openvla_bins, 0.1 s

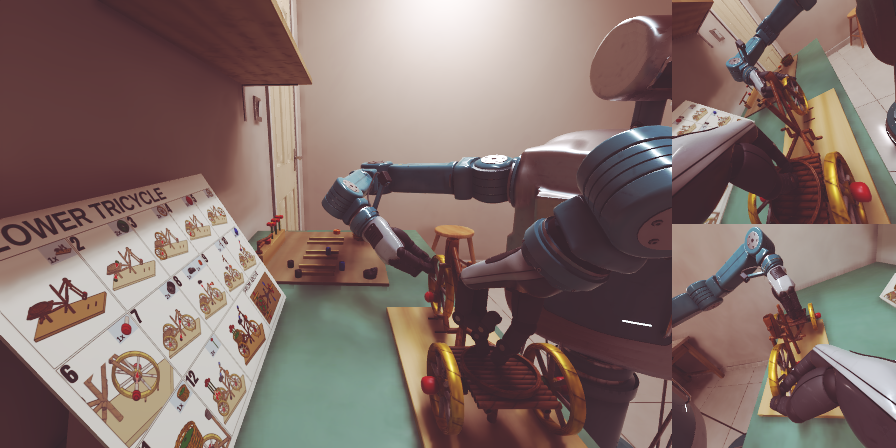R 177 79 590, 87 47 14, -12 49 -86, 0, tips 15 40 124, 16 55 125, 6 45 63. L 175 141 357, 1 97 26, 49 22 -84, 0, tips 15 -37 124, 16 -56 126, 6 -44 74. Base. Camera 1121, -1 -97 -25

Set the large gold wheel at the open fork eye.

128 129 127 128 128 128 0 128 128 128 128 128 128 128 128 128 128 128 128 128 128 128 0 128 128 128 127 127 128 128 128 128 128 128 128
